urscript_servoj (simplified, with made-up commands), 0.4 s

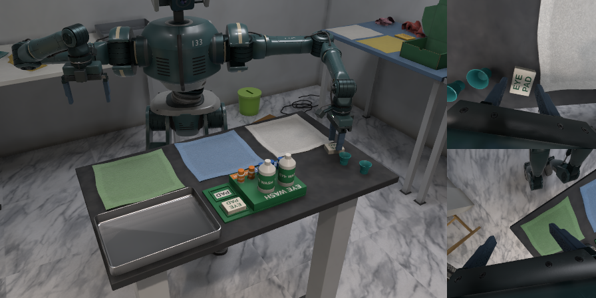R joints 103 79 -72 132 -66 110 -122, 289 -301 1025, 0 1 -100, 0 100 1, 110. L joints 81 95 -92 100 -91 80 -82, 335 537 837, -1 0 -100, -100 -6 1, 57. Torso joints 324. Base. Camera 1494 45 1575, -84 6 -54, 8 100 -1
right: servoj([1.7908, 1.3733, -1.2599, 2.3029, -1.1594, 1.9183, -2.1298])
right: rq_move(0)
left: servoj([1.4183, 1.6645, -1.6012, 1.7418, -1.5915, 1.3959, -1.4296])
left: rq_move(123)
set_torso([0.324])
set_base([0.000, 0.000, 0.0000])

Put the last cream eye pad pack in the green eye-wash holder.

left: servoj([1.3875, 1.6564, -1.6265, 1.7323, -1.5975, 1.3394, -1.4298])
